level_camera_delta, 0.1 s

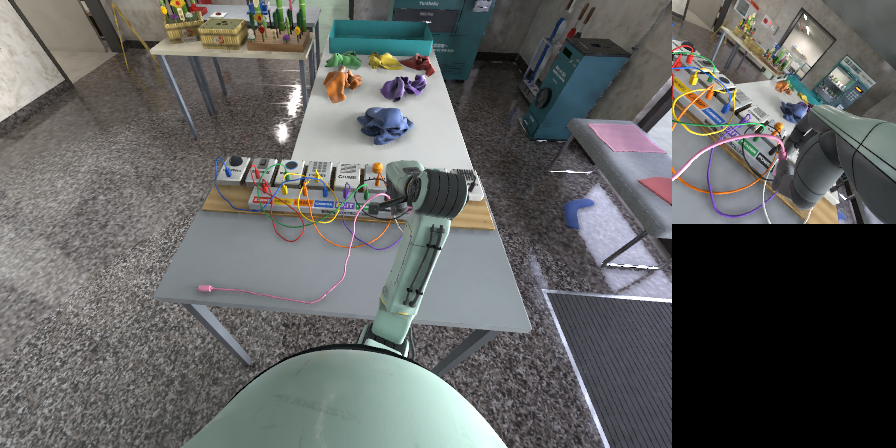R 142 514 497, 2 97 24, -6 -24 97, 1, tips 22 41 129, 25 68 131, 8 54 75, -14 52 67. Base. Camera 678, 0 77 63, 100 0 0

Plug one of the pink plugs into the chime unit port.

R486494522498498511499t502509496i502491495m500500500r500500500 B500500500
